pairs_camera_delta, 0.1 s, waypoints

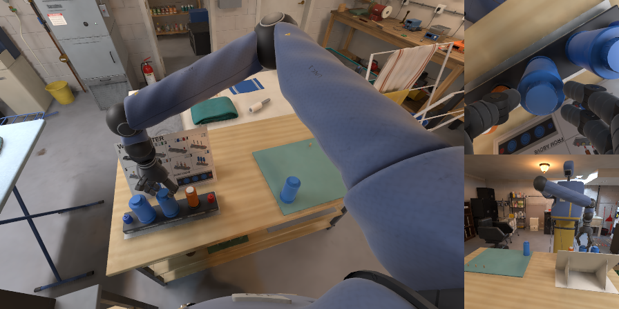R -278 147 777, 0 66 75, -95 -23 20, 48, tips 0 -36 176, 15 34 178, -15 35 178. Head -9 48. Camera 878, 0 -67 -74

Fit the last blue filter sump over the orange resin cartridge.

position x=+2 y=-10 z=-10 rotation rx=+0.3 ry=-0.3 rz=-0.3 grip=+24 thumb thumb_x=+0 thumb_y=-14 thumb_z=+0 index index_x=+0 index_y=+14 index_z=+0 middle middle_x=+0 middle_y=+14 middle_z=+0 | head pan=+0.6 tilt=-0.9
